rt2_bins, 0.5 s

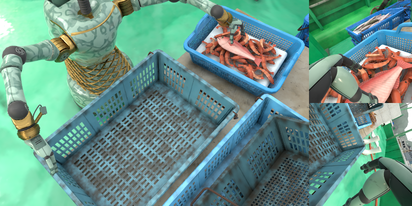R 419 -492 541, 0 -32 -95, 100 1 0, 81, tips 13 -10 103, 18 89 104, 3 90 105. L 516 490 435, 38 -5 -92, -10 -100 1, 67, tips 13 -1 105, 17 -80 107, 3 -80 105. Camera 897 -436 1409, -37 35 -86, 72 70 -3

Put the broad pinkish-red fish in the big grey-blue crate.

0 128 128 128 128 128 128 0 128 128 128 128 128 128 128 128 128 128 127 128 128 128 128 27 128 136 127 128 127 126 128 125 128
